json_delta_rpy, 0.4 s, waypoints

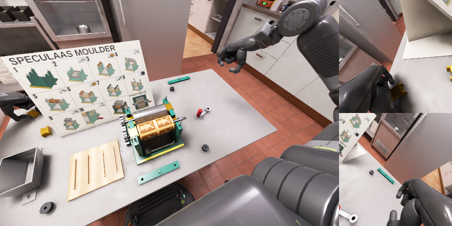R 431 -435 1010, 0 0 -100, 99 16 0, 18, tips 17 24 107, 17 69 108, 6 44 74, -10 40 66, -21 39 59. L 664 387 812, 0 0 -100, -68 74 0, 22, tips 16 -21 106, 17 -73 107, 6 -43 74, -10 -40 66, -21 -39 60. Base. Camera 141 -34 1265, 53 -29 -80, -40 -91 6

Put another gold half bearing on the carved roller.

{"right": {"position": {"x": -0.2, "y": -0.1, "z": 0.1}, "grip": 0.19, "thumb": {"thumb_x": -0.5, "thumb_y": -1.0, "thumb_z": 0.2}, "index": {"index_x": -0.1, "index_y": -0.1, "index_z": 0.0}, "middle": {"middle_x": 0.0, "middle_y": -0.2, "middle_z": -0.5}, "ring": {"ring_x": -0.1, "ring_y": 0.0, "ring_z": 0.1}, "little": {"little_x": 0.3, "little_y": 0.0, "little_z": 0.0}}, "left": {"position": {"x": 0.3, "y": 0.7, "z": -3.8}, "rotation": {"roll": 0.1, "pitch": -0.4, "yaw": 0.0}, "thumb": {"thumb_x": 0.2, "thumb_y": -0.3, "thumb_z": 0.5}, "index": {"index_x": -0.7, "index_y": -0.4, "index_z": 0.4}, "middle": {"middle_x": 0.0, "middle_y": 0.0, "middle_z": 1.0}, "ring": {"ring_x": 0.0, "ring_y": 0.0, "ring_z": 1.0}, "little": {"little_x": -0.1, "little_y": 0.0, "little_z": 0.5}}}
